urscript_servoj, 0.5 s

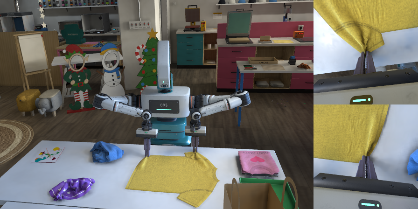R joints 111 29 -108 128 90 -74 98, 353 -85 776, 17 0 -98, 0 -100 0, 4. L joints 124 58 -123 142 102 -75 77, 267 213 775, -7 0 -100, 0 -100 0, 5. Torso joints 195. Base. Camera 1930 280 1725, -92 -17 -35, -17 99 -4
servoj([1.9398, 0.5014, -1.8870, 2.2377, 1.5713, -1.2921, 1.7129]) # right
rq_move(248) # right
servoj([2.1559, 1.0045, -2.1402, 2.4799, 1.7822, -1.3106, 1.3512]) # left
rq_move(245) # left
set_torso([0.195])
set_base([0.000, 0.000, 0.0000])

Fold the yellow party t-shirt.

servoj([1.9383, 0.5028, -1.8807, 2.2188, 1.5993, -1.2985, 1.6865]) # right
rq_move(255) # right
servoj([2.1666, 1.0026, -2.1224, 2.4578, 1.8243, -1.3306, 1.3180]) # left
rq_move(242) # left
set_base([0.000, 0.000, 0.0001])
